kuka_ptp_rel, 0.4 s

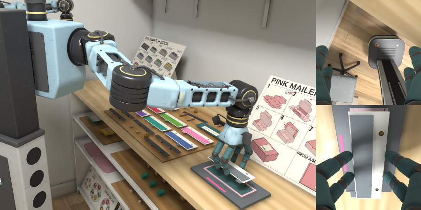R joints 100 134 -104 93 83 -84 -10, 118 -666 64, 0 0 -100, 87 -50 0, 45, tips 19 -30 131, 19 31 131, -19 31 132, -19 -31 131. L joints 108 59 -93 115 -76 98 -34, 416 222 237, 0 0 -100, 0 -100 0, 112, tips 19 66 131, 19 -66 131, -19 -66 131, -19 66 131. Torso joints 671. Base. Camera -656 -808 538, 83 42 -36, 46 -89 4

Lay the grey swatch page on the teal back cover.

R: PTP_REL {A1 0.95, A2 0.17, A3 -0.23, A4 -0.03, A5 -0.65, A6 -0.47, A7 -0.09}
R: GRIP(42.9)
